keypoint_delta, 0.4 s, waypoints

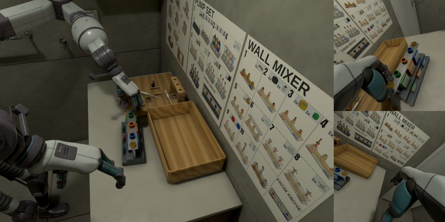R -183 500 264, 1 100 0, 99 -1 12, 119, tips 21 -14 152, 30 130 154, 6 130 154. L -163 685 750, -1 100 1, -91 -1 41, 18, tips 21 -40 153, 34 -79 154, 9 -77 154. Camera 1711, 2 69 72, 100 -2 0

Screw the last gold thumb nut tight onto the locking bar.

R500501500500499500500499500t500500500i500500500m500500500 L500499500493501472507501520t500501500i500498500m500499500
